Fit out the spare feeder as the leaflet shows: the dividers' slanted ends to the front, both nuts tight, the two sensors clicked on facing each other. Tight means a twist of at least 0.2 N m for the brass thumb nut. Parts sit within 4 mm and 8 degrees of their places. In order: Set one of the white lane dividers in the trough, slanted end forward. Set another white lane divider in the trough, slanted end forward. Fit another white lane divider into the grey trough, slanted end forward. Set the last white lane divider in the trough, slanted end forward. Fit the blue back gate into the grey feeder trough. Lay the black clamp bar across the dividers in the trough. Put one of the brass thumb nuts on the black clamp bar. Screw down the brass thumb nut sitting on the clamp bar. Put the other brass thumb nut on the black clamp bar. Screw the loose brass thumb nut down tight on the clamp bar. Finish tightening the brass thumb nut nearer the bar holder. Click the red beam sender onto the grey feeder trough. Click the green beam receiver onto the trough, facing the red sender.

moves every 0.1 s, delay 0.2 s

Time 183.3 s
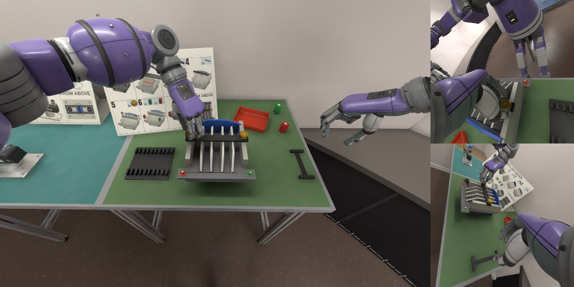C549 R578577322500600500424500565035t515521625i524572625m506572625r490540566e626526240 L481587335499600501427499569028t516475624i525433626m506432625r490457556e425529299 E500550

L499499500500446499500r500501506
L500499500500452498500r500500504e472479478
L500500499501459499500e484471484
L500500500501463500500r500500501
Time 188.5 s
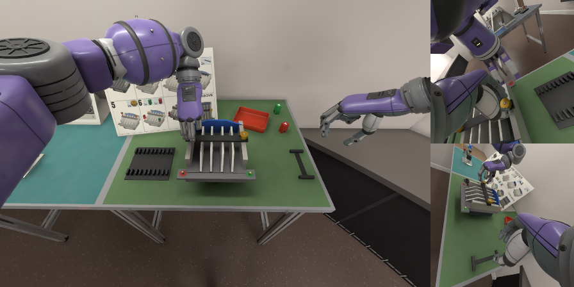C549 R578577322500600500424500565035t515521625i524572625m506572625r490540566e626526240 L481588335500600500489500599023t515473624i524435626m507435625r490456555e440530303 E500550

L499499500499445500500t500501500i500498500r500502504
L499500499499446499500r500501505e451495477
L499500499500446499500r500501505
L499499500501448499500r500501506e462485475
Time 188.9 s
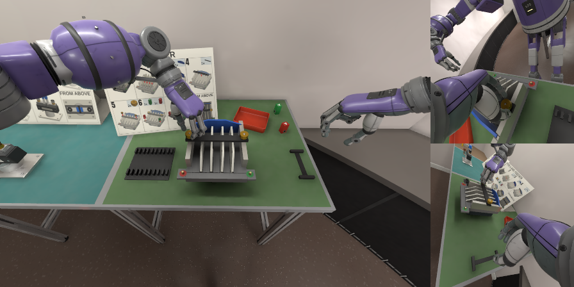C549 R578577322500600500424500565035t515521625i524572625m506572625r490540566e626526239 L481587335499600500415499552029t515475624i524432626m507431625r490458557e420529297 E500550

L500500500501452499500
L500500499500457499500r500501504e484472484
L500500500500462499500r500501502
L500499500500467499500r500501502
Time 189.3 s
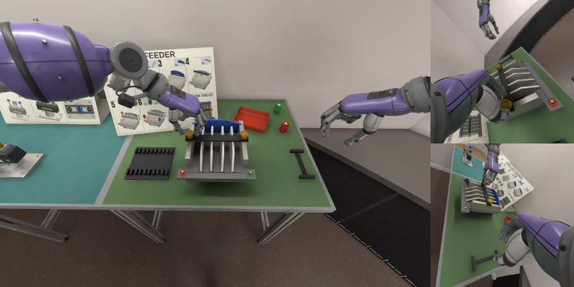C549 R578577321500600500424500565035t515521625i524572625m506572625r490540566e626526240 L481587335499600500402499480029t515475624i524431626m507431625r490459564e404523287 E500550

L500500498500470500500e503480497
L500500499500471500500e500496499
Re500500499 L501500499500467500500e497514501
L500500500500460500500e499525505
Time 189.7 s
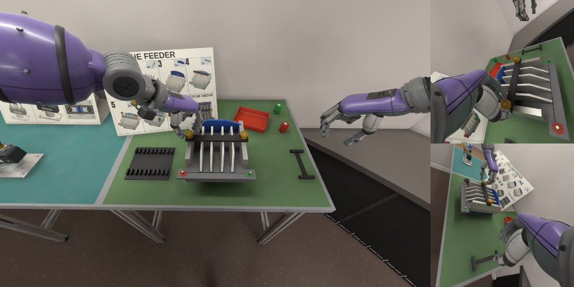C549 R578577321500600500424500565035t515521625i524572625m506572625r490540566e626526240 L481587335499600500423499436029t515475624i524431626m507431625r490460566e403511284 E500550

L500500502501455500500
L500499502501451500500
L501500501500447500500e534501524
L501503501500446500500
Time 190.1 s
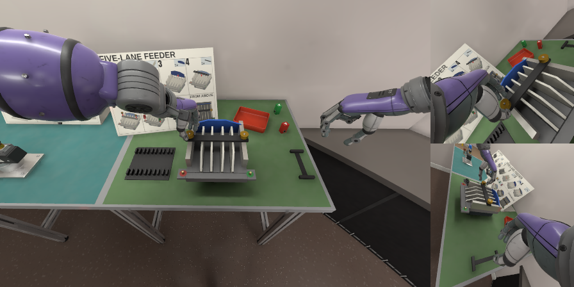C549 R578577322500600500424500565035t515521625i524572625m506572625r490540566e626526240 L481587335500600500473500404029t515475624i524431626m507431625r490460566e404518286 E500550

L500504500500447501500t500496500i500505500m500504500e544503524
L500504499500456501500t500495500i500506500m500505500e540505519
L500502499500469502500t500495500i500507500m500505500e528504512
L500501499499485501500t499500500i500507500m500506500
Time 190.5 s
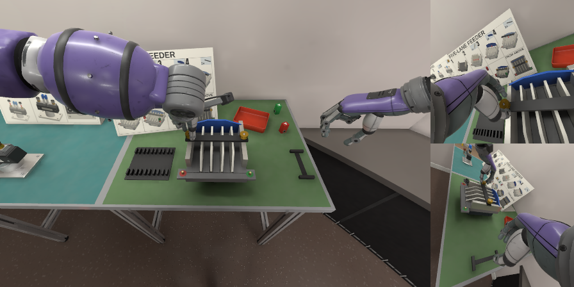C549 R578577322500600500424500565035t515521625i524572625m506572625r490540566e626526240 L481588335501600500548500412025t516473624i524434626m507433625r490460566e419520296 E500550

L500500500499503501500t500497499i499503499m500502499
L499501500500528500500t501490497i498505497m499506497r500500498
L500501499500549500500t501483495i498507497m499507496r500500497e461494482
L499500499500559500500t501482495
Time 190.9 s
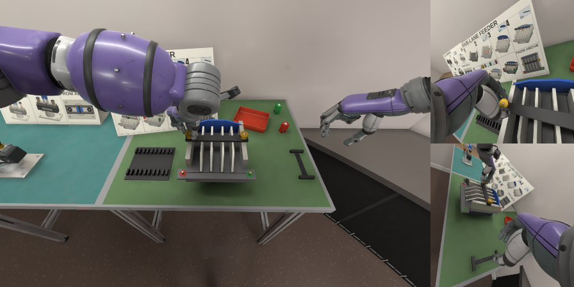C549 R578577322500600500424500565035t515521625i524572625m506572625r490540566e626526239 L481588335500600500558500418020t516472624i524438626m507436626r490460566e426521299 E500550

L499500499500559500500t500483495m500507497r500500497e454498472
L499500500500554500500t499484495i499508497r500500497
L499500500500550500500e477491481
L499500500500545499500r500500497
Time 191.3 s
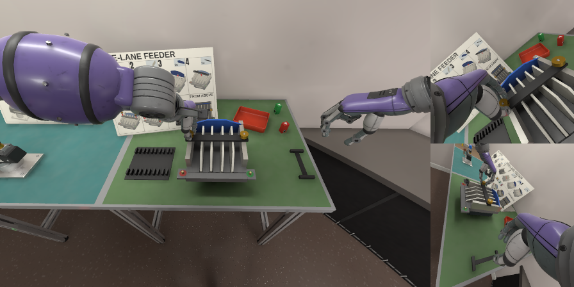C549 R578577321500600500424500565035t515521625i524572625m506572625r490540566e626526240 L481588335500600500479500402018t517470624i524438625m506436625r490460563e408519290 E500550

L499500501500537499500e494490493
L499500501500533499500i499507498m500508497r500499497
L499500502501532499500
L499499502501533499500e500514503
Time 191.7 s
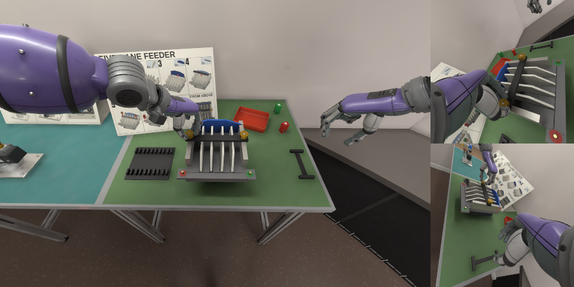C549 R578577321500600500424500565035t515521625i524572625m506572625r490540566e626526240 L481588335499600499430499429017t516470624i524439625m506436625r490460559e402515284 E500550

L500499502500535500500t499485495r500499498
L501499502500536500500
L500500502500542499500
L500500502500550499500t498484495r499499499e529519522
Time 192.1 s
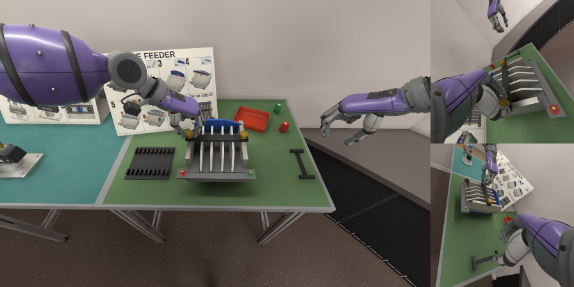C549 R578577321500600500424500565035t515521625i524572625m506572625r490540566e626526240 L481588335499600500402499478018t517470624i524439625m506436625r490458557e403520285 E500550

L501500502500558500500
L501499502500560500500e551508527
L502499501500561500500
L502500501500559500500e557501520
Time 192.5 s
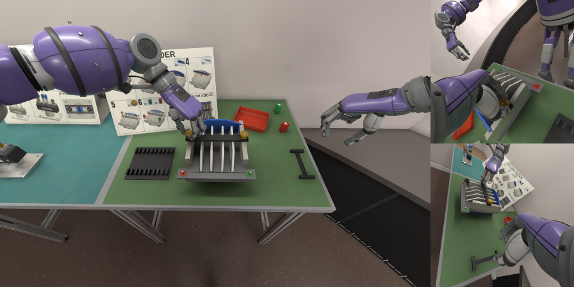C549 R578577321500600500424500565035t515521625i524572625m506572625r490540566e626526240 L481588335499600501415499553018t517470624i524439625m506436625r489457556e414529294 E500550

L502500501500559500500
L502499500500560500500e549496510
L503499500499547501500
L503499500499523501500
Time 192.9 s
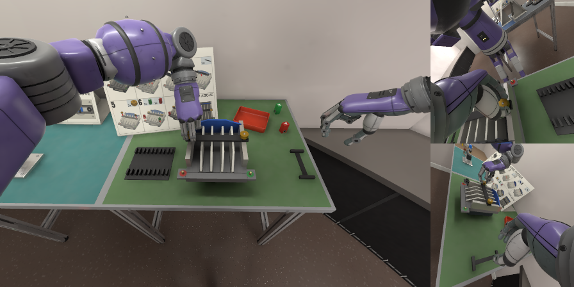C549 R578577321500600500424500565035t515521625i524572625m506572625r490540566e626526240 L481588335501600501487499599018t516470624i524439625m506436625r489457555e436530302 E500550

L502499499500507500500
hold
hold
L502499499500499500500t499492498i499503499m500504499
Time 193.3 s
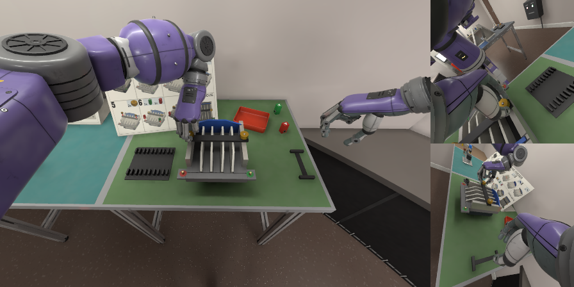C549 R578577321500600500424500565035t515521625i524572625m506572625r490540566e626526239 L481588335500600500519500598018t516470624i524439625m506436625r489457555e446529304 E500550

L502499499500497500500t500501500i500501500m500501500
L502499499500491499500i500499500m500499500
L502498499500482499500t500501500i500498500m500498500
L502497500500467499500t500501500i500498500m500497500e479499497
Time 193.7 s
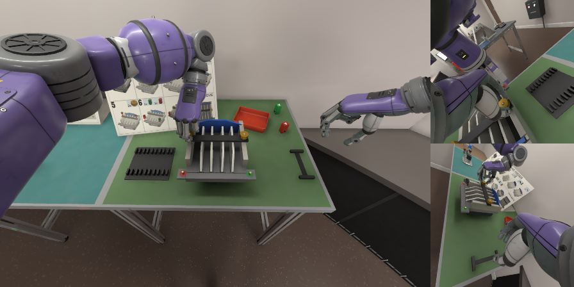C549 R578577322500600500424500565035t515521625i524572625m506572625r490540566e626526239 L481588335499600500516500599019t516471624i524438625m507436625r489457555e445529304 E500550

L500496501500454500500t500502500i500498500m500497500
L499496500500448500500i500498500
L499498500500446499500t500501500e448498484
L500499500500446499500t499500500i500497500r500501503
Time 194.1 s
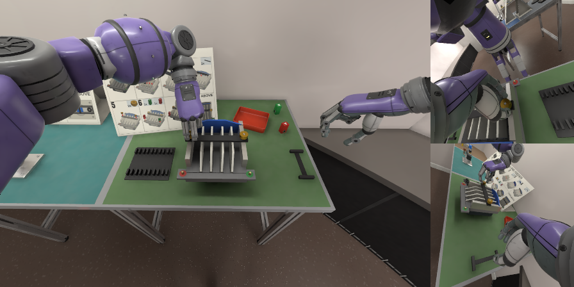C549 R578577322500600500424500565035t515521625i524572625m506572625r490540566e626526240 L481587335499600501461499592025t516474624i525435625m507433625r489457555e436530302 E500550

L500500500500446499500t499500500i499497500r501502506e450493476
L499500500500445499500i499498500r501503507
L499499500500447499500t499501500m500499500r501502506
L500499499501452498500r500500505e473478479
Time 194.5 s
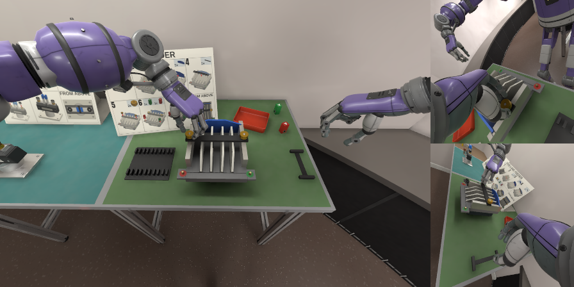C549 R578577322500600500424500565035t515521625i524572625m506572625r490540566e626526240 L481587335498600500406499535027t516474624i524432625m507432625r490459560e415528294 E500550

L500500500501459499500
L500500500501462499500e496467491
L500500500500466499500r500500501
L500499499500470499500e502479496
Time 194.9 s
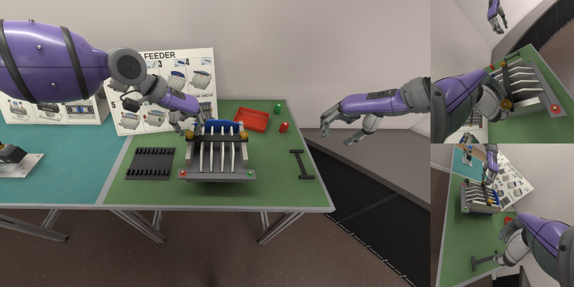C549 R578577322500600500424500565035t515521625i524572625m506572625r490540566e626526240 L481587335499600500406499466029t515475624i524432625m507431625r490460565e403519286 E500550

L500500498500471500500e498498498
Re500500499 L500501499500467500500e495517501
L500500501500461500500e498527505
L500499502500455500500
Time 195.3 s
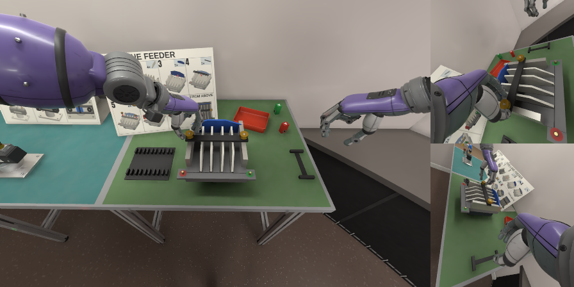C549 R578577322500600500424500565035t515521625i524572625m506572625r490540566e626526240 L481587335500600500427500432029t515475624i524432625m507431625r490460566e403511284 E500550

L500499501501450500500
L501500501501448500500e533500523
L501503501500446500500
L501504501500448501500t500497500i500503500m500503500e546505525
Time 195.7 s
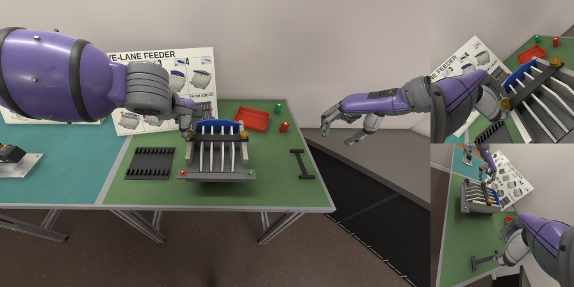C549 R578577321500600500424500565035t515521625i524572625m506572625r490540566e626526239 L481587335501600500493500400029t515475624i524432625m507431625r490460566e407518288 E500550

L500505499500457501500t500495500i500505500m500505500e537504518
L500502499500468501500i500505500m500505500
L500500500499485501500t500496500i500505500m500505500
L500501499499504501500t500501500i500505500m499500500
